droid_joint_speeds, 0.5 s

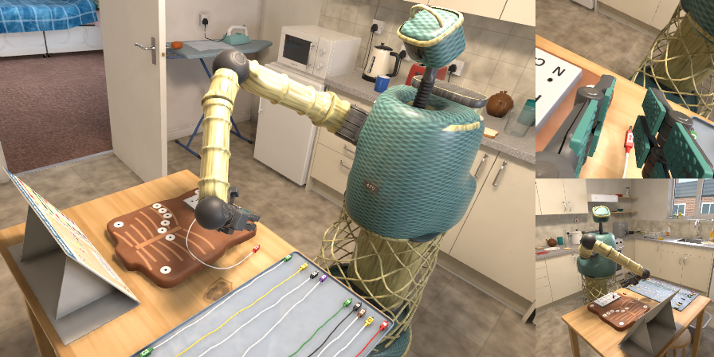R joints 117 24 43 97 -35 -102 31, 599 -158 122, -78 -24 -58, -30 95 0, 30. Torso joints 513. Base. Camera 1241 535 846, -61 -60 -51, -75 65 12

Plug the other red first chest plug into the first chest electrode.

[-0.21, -0.35, -0.23, -0.26, 0.29, -0.28, -0.18, 0.70, 0.001, 0.000, 0.000, 0.000]
